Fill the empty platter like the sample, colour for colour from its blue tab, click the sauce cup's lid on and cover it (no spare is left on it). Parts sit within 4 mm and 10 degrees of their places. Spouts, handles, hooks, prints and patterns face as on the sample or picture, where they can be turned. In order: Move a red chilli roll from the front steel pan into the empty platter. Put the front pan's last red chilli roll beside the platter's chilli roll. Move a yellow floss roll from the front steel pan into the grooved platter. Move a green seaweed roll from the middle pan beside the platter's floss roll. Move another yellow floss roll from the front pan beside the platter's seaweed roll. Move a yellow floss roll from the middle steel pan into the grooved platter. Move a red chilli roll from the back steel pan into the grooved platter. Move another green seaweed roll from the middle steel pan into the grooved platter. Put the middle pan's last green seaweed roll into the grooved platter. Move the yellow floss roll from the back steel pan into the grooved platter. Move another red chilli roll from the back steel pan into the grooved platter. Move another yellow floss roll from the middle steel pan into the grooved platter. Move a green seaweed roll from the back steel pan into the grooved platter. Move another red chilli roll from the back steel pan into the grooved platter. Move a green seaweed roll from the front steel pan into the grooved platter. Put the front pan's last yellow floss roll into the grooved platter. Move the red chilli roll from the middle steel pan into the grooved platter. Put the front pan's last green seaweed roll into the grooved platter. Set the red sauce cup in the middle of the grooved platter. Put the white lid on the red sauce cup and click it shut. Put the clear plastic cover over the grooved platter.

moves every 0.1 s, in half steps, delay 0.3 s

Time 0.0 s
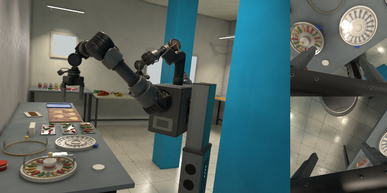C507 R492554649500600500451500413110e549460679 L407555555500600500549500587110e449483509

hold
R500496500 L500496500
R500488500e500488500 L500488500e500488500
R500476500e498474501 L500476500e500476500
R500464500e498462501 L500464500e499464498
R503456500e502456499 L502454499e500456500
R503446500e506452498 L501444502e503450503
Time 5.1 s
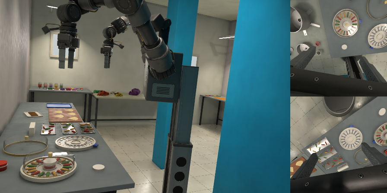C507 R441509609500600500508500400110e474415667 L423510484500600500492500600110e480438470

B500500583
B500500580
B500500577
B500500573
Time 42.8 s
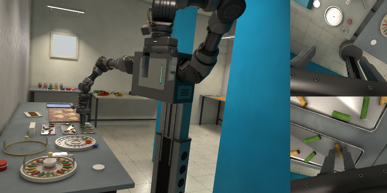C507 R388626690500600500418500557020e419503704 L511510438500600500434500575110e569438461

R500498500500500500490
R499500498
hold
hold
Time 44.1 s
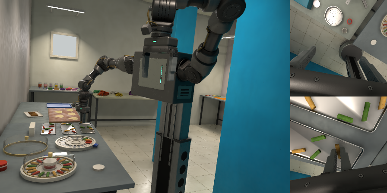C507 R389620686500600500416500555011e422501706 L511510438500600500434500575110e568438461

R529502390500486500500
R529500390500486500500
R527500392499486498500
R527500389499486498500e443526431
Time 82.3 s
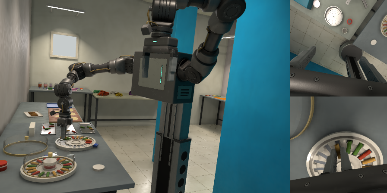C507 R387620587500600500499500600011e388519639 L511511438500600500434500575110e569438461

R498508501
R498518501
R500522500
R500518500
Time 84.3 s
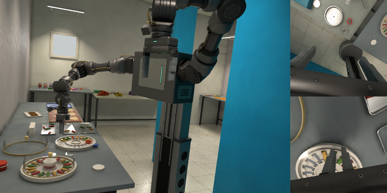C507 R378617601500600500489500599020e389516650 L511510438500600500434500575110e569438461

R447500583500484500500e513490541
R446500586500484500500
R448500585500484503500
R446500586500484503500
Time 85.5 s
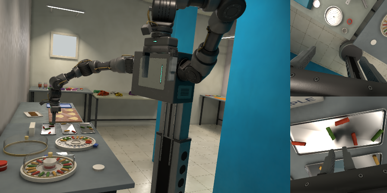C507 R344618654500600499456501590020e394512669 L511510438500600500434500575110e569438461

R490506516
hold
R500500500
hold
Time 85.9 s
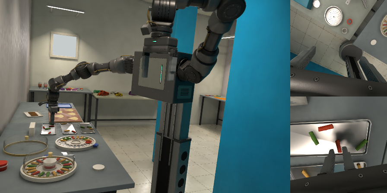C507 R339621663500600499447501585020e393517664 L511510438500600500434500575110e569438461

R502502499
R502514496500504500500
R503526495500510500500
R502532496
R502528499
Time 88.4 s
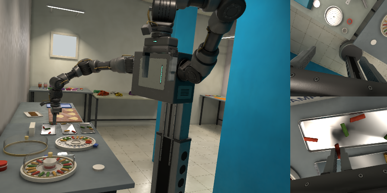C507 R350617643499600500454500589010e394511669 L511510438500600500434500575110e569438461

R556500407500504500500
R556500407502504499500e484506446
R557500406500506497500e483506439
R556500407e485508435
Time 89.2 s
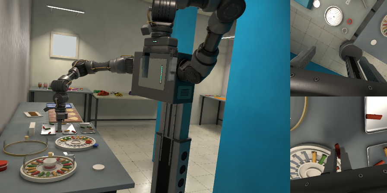C507 R375617602500600500460500592010e389514651 L511511438500600500434500575110e568439461

R530514452500504500500
R520510468
R508506485499502498500
R502502496
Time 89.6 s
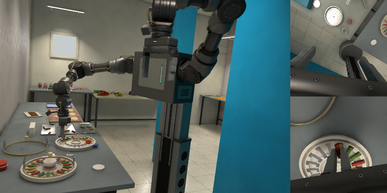C507 R385618586500600500463500593010e387518637 L511511438500600500434500575110e569438461

hold
hold
R500508500
R500518500500500503500
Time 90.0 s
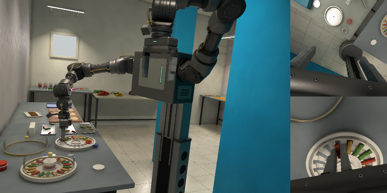C507 R388620580500600500465500594010e388520633 L511510438500600500434500575110e569438461

R501522502
R500518500500500500500
R500512500
R500508500500500500504
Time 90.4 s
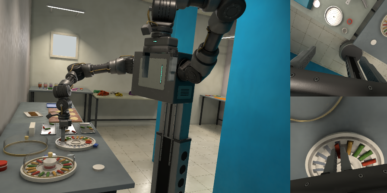C507 R388621580500600500465500594010e388521632 L511510438500600500434500575110e569438461

hold
hold
hold
R500498500
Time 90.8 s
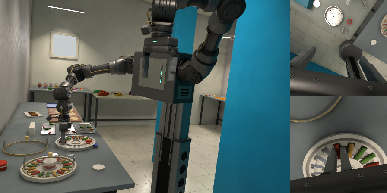C507 R388625580500600500465500594010e388523632 L511510438500600500434500575110e569438461

R500486500
R500474503
R495464522500496500500
R490462547500492500500e496466548
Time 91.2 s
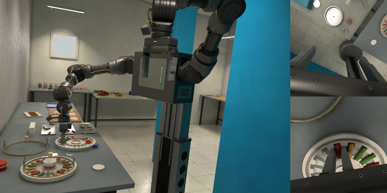C507 R388625580500600500465500594014e388523632 L511510438500600500434500575110e569438461

R481474578500488500500e500468575
R476488603500486500506e507476590
R475498614500486500500
R474498613500486500500
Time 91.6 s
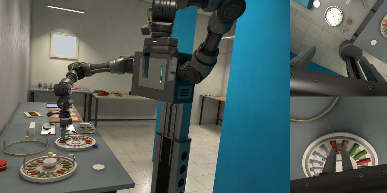C507 R388619583499600500463500593014e387518637 L511511438500600500434500575110e569438461

R474500613500486500500
R474500613500486500500
R475502614500486500500
R475506611500486500500
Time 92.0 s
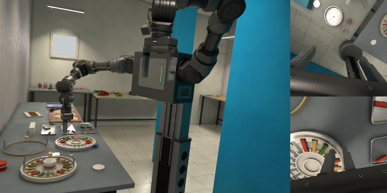C507 R382617607499600500453500588020e390513657 L511510438500600500434500575110e569438461

R478512596500486500500
R480516576500486500500
R487516553500486500500
R491512536500490500500
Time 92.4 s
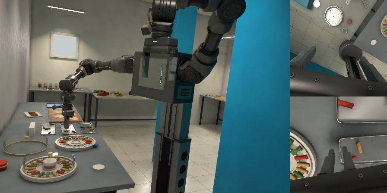C507 R376617631499600499444500583020e397511676 L511510438500600500434500575110e569438461

R497506518500494500500
R499502506
hold
hold
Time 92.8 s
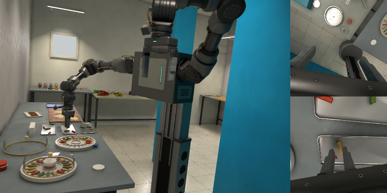C507 R373621643500600499437501577020e400511682 L511510438500600500434500575110e569438461

R503514497503498500500
R505526496503496500500
R503532497
R502528499
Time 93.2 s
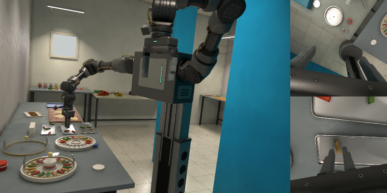C507 R373621644500600499436500577020e401511682 L511510438500600500434500575110e569438461

R500518500
hold
hold
R503498500500500500490
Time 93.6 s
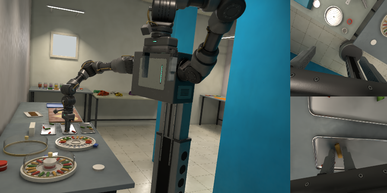C507 R374627644500600501434500575020e399513679 L511510438500600500434500575110e569438461

hold
R500500500
hold
R500498500
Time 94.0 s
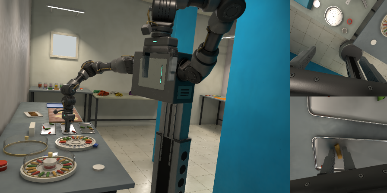C507 R374627644500600500434500576020e399514679 L511510438500600500434500575110e569438461

R500486500
R500472497
R503458482e502476509
R511452463e496478498
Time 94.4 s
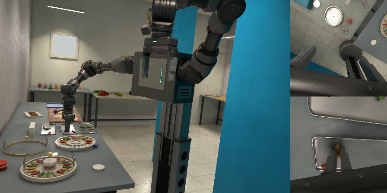C507 R374627644500600500434500576011e399514679 L511510438500600500434500575110e569438461

R518462433500500500500e484490474
R523480411e475500454
R525492399
R525498396
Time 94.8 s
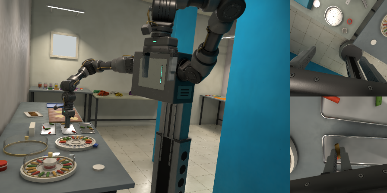C507 R375618639499600500435500576011e399510680 L511510438500600500434500575110e568439461

R525500396
R527500397
R530500398
R527500397
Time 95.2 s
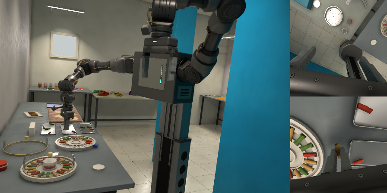C507 R380617617500600500434500576011e393511668 L511511438500600500434500575110e569438461

R525502396e483510405
R525504399500502500500e488508401
R524508410
R520512424
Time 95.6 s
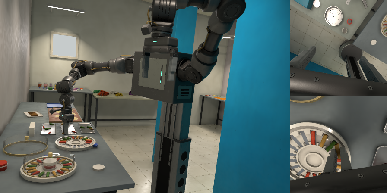C507 R386617596500600500434500576011e388515650 L511510438500600500434500575110e569438461

R515514446
R509510464
R504506483
hold
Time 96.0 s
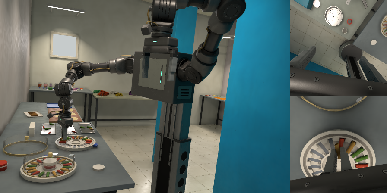C507 R391619578500600500435500576011e387517631 L511511438500600500434500575110e568438461

hold
hold
R500510500
R500518500
R501522502
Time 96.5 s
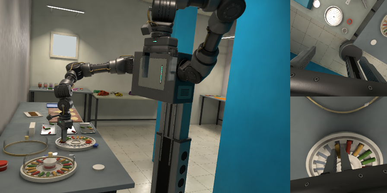C507 R392620574500600500435500576011e388519626 L511510438500600500434500575110e568438461

R500518500
R500514500
R500508500500500500504
hold
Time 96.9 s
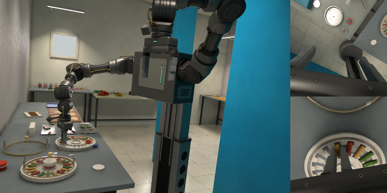C507 R392623574500600500435500576011e388521626 L511510438500600500434500575110e569438461

hold
hold
R500496500
R500486500
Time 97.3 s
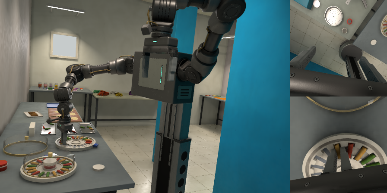C507 R392625574500600500435500576015e388522625 L511510438500600500434500575110e569438461

R498474504
R487464519
R472462539
R453474562499502498500
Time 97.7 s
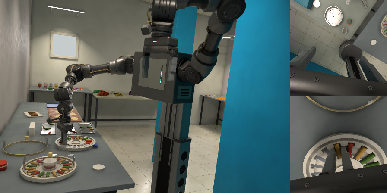C507 R392624574500600500435500576015e388522625 L511510438500600500434500575110e569438461

R440488584499502498505
R430496594500502500500
R429500593e505480566
R432500590
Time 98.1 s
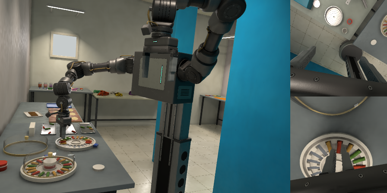C507 R386617582500600500435500576015e387517634 L511511438500600500434500575110e569438461

R432498590500502500500
R433500592
R432500593
R430500591500502500500
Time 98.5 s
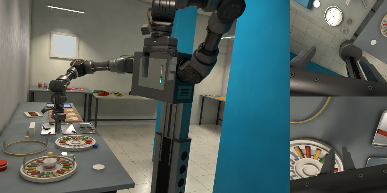C507 R371617601500600500436500577020e388513649 L511510438500600500434500575110e569438461

R432500590
R433502589501502502500
R433506589
R442510577
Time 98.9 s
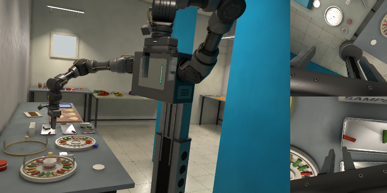C507 R357617620501600500437501578020e390512658 L511510438500600500434500575110e569438461

R451516564500502500500
R466516544
R477514529
R489506515
